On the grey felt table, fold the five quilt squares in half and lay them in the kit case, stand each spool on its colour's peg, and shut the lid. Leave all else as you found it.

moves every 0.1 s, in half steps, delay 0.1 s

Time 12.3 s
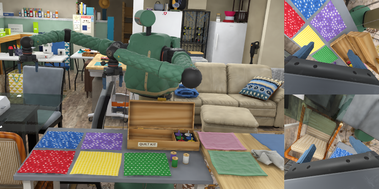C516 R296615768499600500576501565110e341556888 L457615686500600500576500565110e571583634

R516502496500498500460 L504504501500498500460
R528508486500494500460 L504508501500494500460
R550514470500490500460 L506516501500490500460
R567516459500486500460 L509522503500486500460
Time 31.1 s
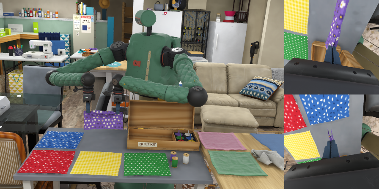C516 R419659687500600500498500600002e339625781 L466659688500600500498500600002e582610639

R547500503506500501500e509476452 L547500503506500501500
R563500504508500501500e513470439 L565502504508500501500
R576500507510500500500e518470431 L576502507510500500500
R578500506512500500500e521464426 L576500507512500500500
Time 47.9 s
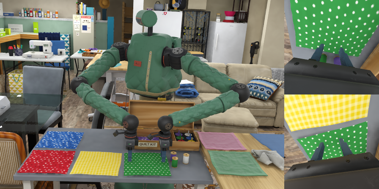C516 R489702617500600500497500600050e403620706 L536703620500600501498499600050e648609665

R500526502 L500526502e484504490
R500512502 L498510502e489506494
L499504504
hold
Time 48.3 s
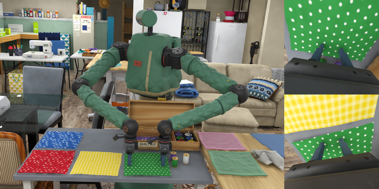C516 R489706617500600500497500600050e404622707 L536706620500600501498499600050e647610665

R500498502
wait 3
L498498502
hold
hold
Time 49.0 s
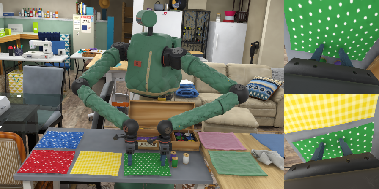C516 R489706617500600500497501600050e404621706 L536706620500600501498499600050e647610665

hold
R498502502 L498502502
R498504502 L498504502
R499506504 L500506502
R501506504 L500506502
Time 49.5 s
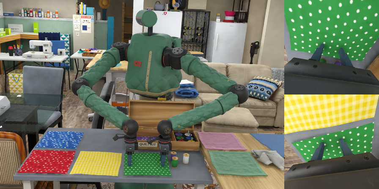C516 R489707617500600500497501600050e404622707 L536707620500600501498499600050e647610665

R500506502 L498506502
R500506502 L498506502
R498506502 L500506502
R498506502 L500506502
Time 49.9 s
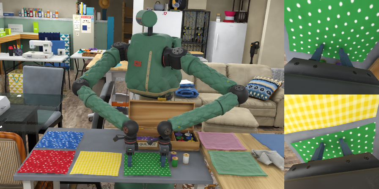C516 R489708617500600500497500600050e404622707 L536708620500600500498499600050e647611665

R498508502
hold
hold
R498506502500500500493 L500506502500500498492
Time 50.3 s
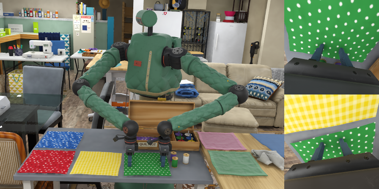C516 R489708617500600500497500600050e405622706 L536708620499600500498500600050e647611665

hold
hold
hold
R499506504498500500494 L500506502500500500495
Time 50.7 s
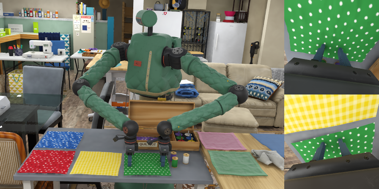C516 R489708617500600500497500600043e405622706 L536708620500600500498500600042e646611665

hold
hold
hold
R498506502500500500495 L501504504500500500494
hold
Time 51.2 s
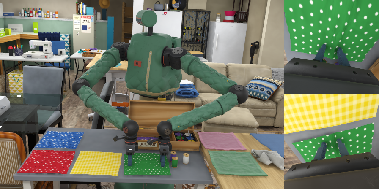C516 R489708617500600500497500600033e405622706 L536708620500600500498500600032e647611665

hold
R498504502 L500506502
R498504502498500500494 L498506502500500500494
hold
